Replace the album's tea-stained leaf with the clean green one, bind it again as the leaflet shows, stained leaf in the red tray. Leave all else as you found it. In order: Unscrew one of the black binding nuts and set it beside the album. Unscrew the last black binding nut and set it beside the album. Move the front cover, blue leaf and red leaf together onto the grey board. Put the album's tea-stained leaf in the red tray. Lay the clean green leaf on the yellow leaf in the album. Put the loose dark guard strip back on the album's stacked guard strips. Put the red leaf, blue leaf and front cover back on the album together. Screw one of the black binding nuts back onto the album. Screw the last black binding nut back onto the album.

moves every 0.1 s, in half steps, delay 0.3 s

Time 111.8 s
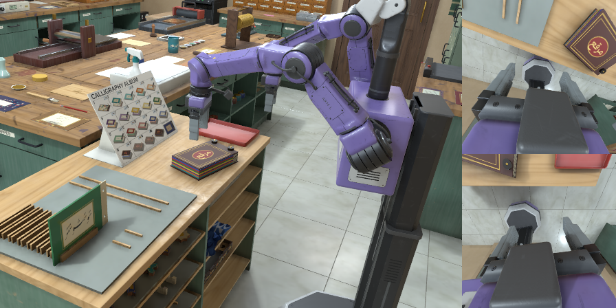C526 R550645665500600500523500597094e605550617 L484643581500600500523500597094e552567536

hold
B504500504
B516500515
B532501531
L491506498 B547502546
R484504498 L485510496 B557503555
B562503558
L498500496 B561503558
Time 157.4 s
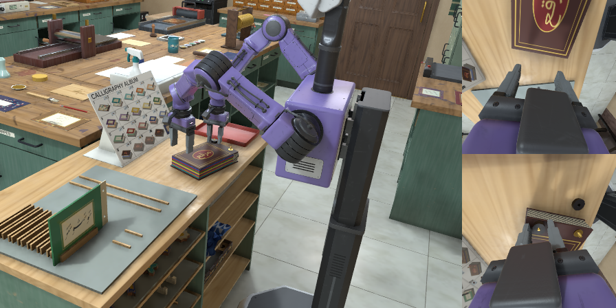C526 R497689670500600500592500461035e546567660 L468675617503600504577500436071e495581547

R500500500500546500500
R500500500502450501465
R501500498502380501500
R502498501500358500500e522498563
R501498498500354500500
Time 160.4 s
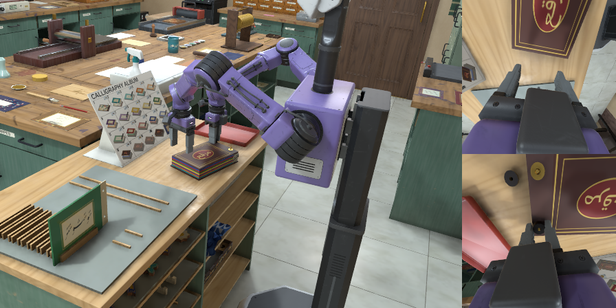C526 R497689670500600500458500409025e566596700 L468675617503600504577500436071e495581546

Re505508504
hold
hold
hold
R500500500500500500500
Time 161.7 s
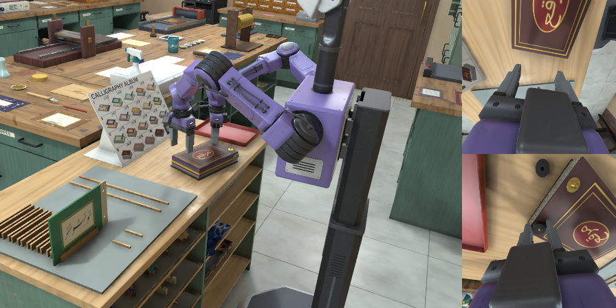C526 R497689670500600500497500400035e567599702 L468675617503600504577500436071e495581546

R500498500498644499500e486466482
R500500500498644499500
R500500500498644499500e484466478
R500500500500644500500
R501500498500646500500e482460471
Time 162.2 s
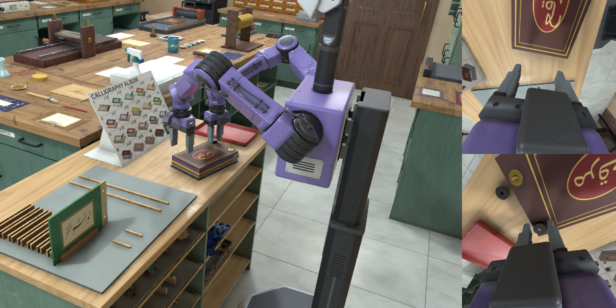C526 R497689670500600500410500457035e565592698 L468675617503600504577500436071e495581546

R500498500500646500500
R500498497498646499500
R498498499498644499500e476458456
R500500500498644499500
R500500500498644499500e475462450
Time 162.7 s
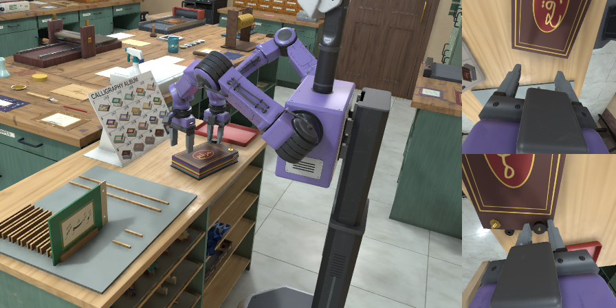C526 R497689670499600500422499562035e560582691 L468675617503600504577500436071e495581546

R500500500500644500500
R500500500500644500500e471464442
R500500500500644497500
R500498500498644499500
R500500500498644499500
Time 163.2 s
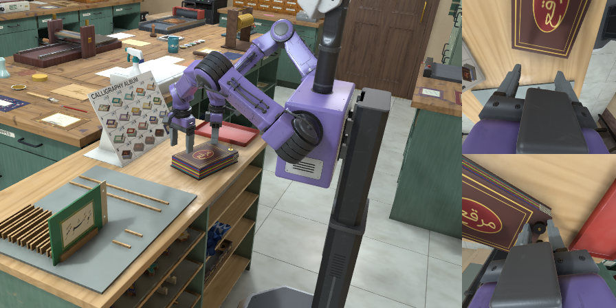C526 R497689670499600500520500598035e555573679 L468675617503600504577500436071e495581546

R501500498500644500500e475478438
R501500498500644500500
R500500500500644500500
R502500501500644500500
R500500500498644499500
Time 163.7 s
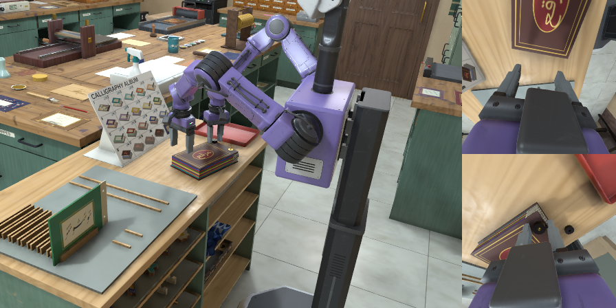C526 R497689670500600500593500536035e550568668 L468675617503600504577500436071e495581546

R500498500500644500500e480498444
R500500500500644500500
R500500500500628500500
R500500500500546500500
R500498500500450500465
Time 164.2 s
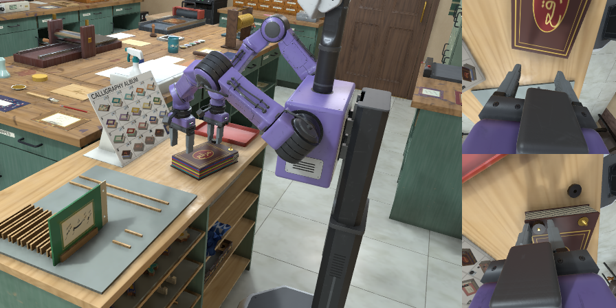C526 R497689670500600500574500433035e544566654 L468675617503600504577500436071e495581546

R500498500500380500500
R502500501500358500500
R500500500500354500500e524502564
R500500500500354500500
R500500500500354500500
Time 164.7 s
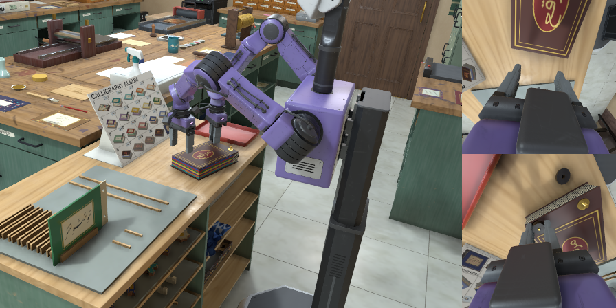C526 R497689670500600500560500420023e544566652 L468675617503600504577500436071e495581546

R500500500499356502500
R500500500499356502500e529518570
R500500500500356500500
R500500500500356500500
R500500500500356500500e530532569
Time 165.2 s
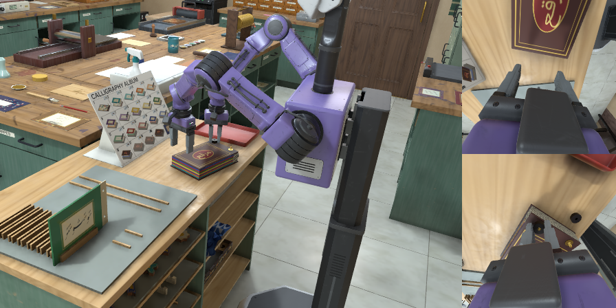C526 R497689670500600500595500530023e550568668 L468675617503600504577500436071e495581546

R500498500500356500500
R500498500499356502500
R500498500499356502500e530542559
R500498500500356500500
R500498500500356500500e526548551
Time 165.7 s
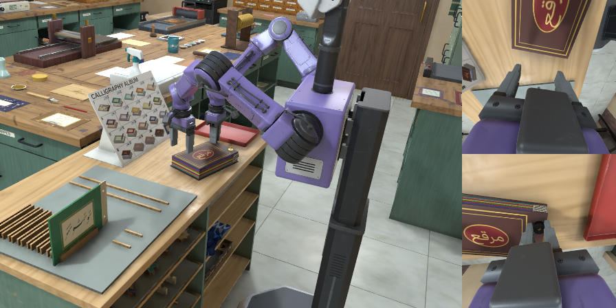C526 R497689670500600500527500596023e555574680 L468675617503600504577500436071e495581546

R500498500500356500500
R500498500499356502500
R500498500500356503500e523542536
R500498500500356503500
R500498500502356501500e520544530
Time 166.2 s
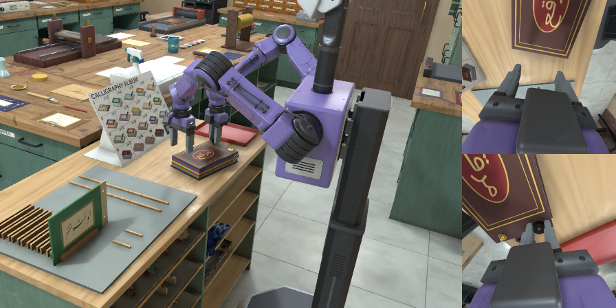C526 R497689670500600500426500567023e561583692 L468675617503600504577500436071e495581546

R500498500500354500500
R500498500499354502500
R500498500499354502500
R500498500500356503500e515534517
R500498500500356503500
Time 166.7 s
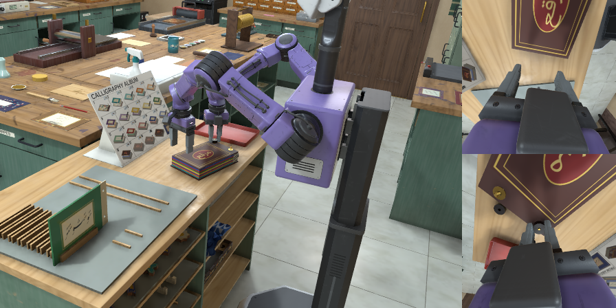C526 R497689670500600500407500464023e565592698 L468675617503600504577500436071e495581546

R500498500500364500500
R500498500500404500500
R500498500500452500500
hold
hold
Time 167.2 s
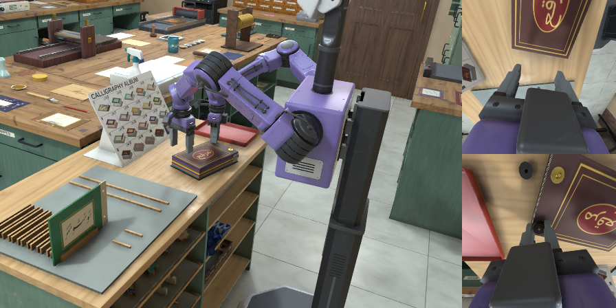C526 R497689670500600500489500401023e567599702 L468675617503600504577500436071e495581546

hold
R500498500500548500512e500498500
R500498500499598502500
R500498500499636502500
R501500498500644500500
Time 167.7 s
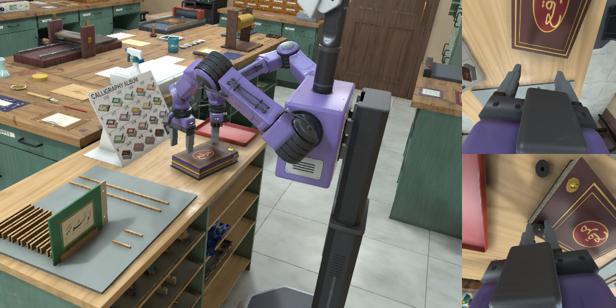C526 R497689670500600500510500401023e567600702 L468675617503600504577500436071e495581546

R501500498498644499500e485470483
R501500498498646499500
R500500500498646499500e488470483
R500500500500646500500
R500500500498644499500
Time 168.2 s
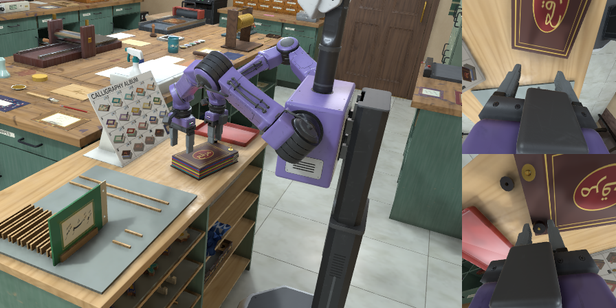C526 R497689670499600500429500430035e566595700 L468675617503600504577500436071e495581546

R500500500498644499500e482460471
R500500500498644499500
R500500500500644497500e480458464
R501500498500644497500
R501498498498646499500e476458456
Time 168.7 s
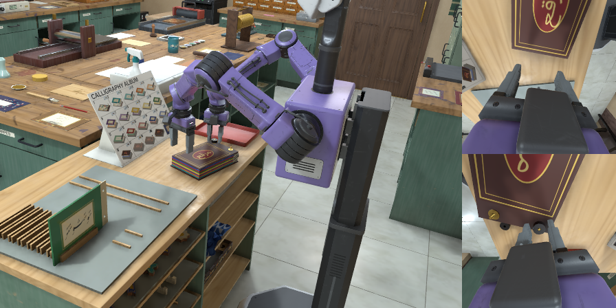C526 R497689670499600500405499533035e563587695 L468675617503600504577500436071e495581546

R501498498500646500500
R500500500500644500500e475460448
R500500500500644500500
R500500500498644499500
R500500500498644499500e474470439
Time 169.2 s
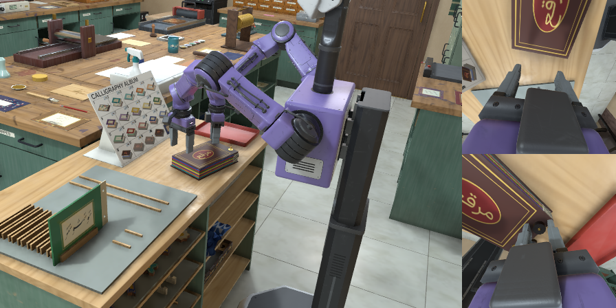C526 R497689670499600500488500599035e558577685 L468675617503600504577500436071e495581546

R500500500498644499500
R500500500500644500500
R500498500500644500500e475482438
R501500498500644500500
R501500498498644499500
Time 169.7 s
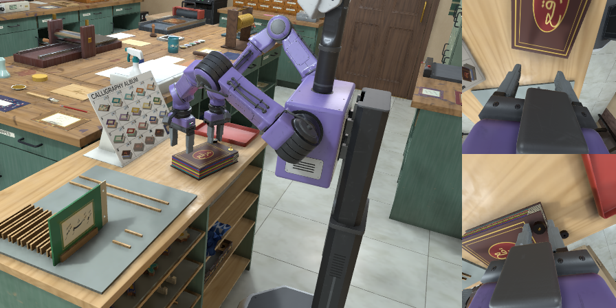C526 R497689670500600500583500556035e551570672 L468675617503600504577500436071e495581546

R500500500498644499500
R499500502500644500500
R500500500500644500500e480500444
R500500500500628500500
R500500500500546500500
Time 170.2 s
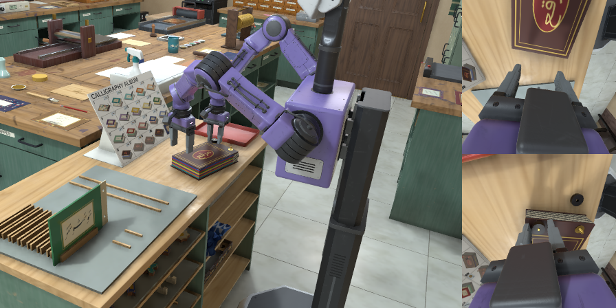C526 R498689670500600500587500450035e546567658 L468675617503600504577500436071e495581546

R500500500500450500465
R500500500500380500500
R500500500500358500500
R500498500502354501500e524502564
R501498498502354501500
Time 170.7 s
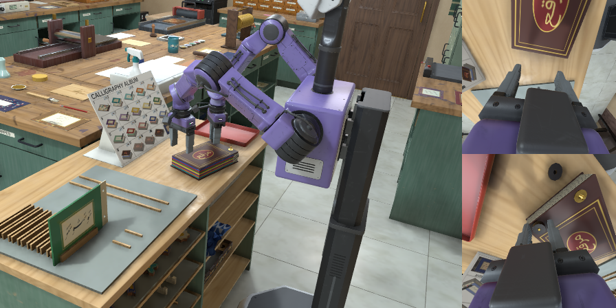C526 R497689670500600500542500409035e543567650 L468675617503600504577500436071e495581546

R500498500500356500500
R500498500500356500500
R500498500500356500500e529520570
R501498498499356502500
R501498498499356502500
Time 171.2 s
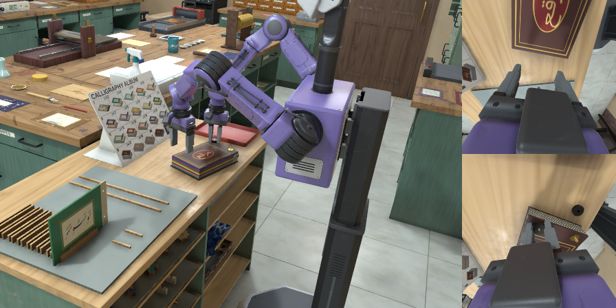C526 R497689670500600501600500497024e548567663 L468675617503600504577500436071e495581546

R501498498500356500500
R500498500500356500500e530538566
R500498500500356500500
R500498500500356500500
R500498500500356500500e528544552
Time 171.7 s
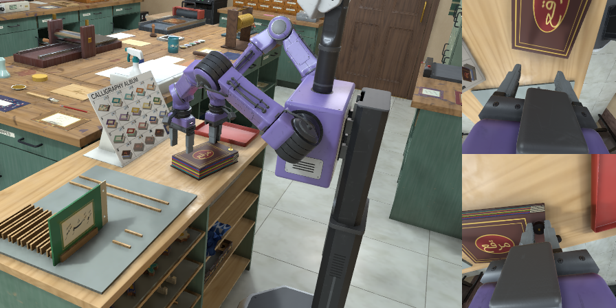C526 R497689670499600500547500588023e554572678 L468675617503600504577500436071e495581546

R500498500500356500500
R500498500500356500500e527548546
R500498500502356501500
R500498500502356501500
R500498500502356501500e520542530
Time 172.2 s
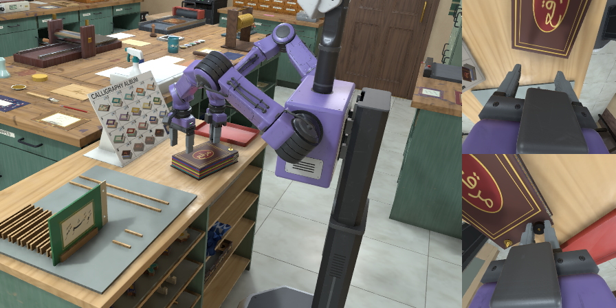C526 R497689670500600500443500582023e560582690 L468675617503600504577500436071e495581546

R500498500500356500500
R500498500499354502500
R500498500499354502500
R500498500502354501500e515536519
R500498500502356501500
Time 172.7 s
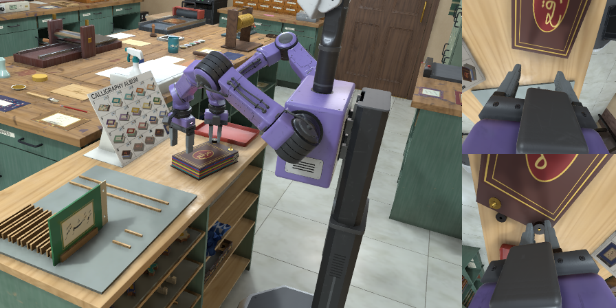C526 R497689670500600500401500486023e564591698 L468675617503600504577500436071e495581546

R500498500502356501500
R500498500500364500500
R500498500500404500500
R500498500500452500500e508512506
hold
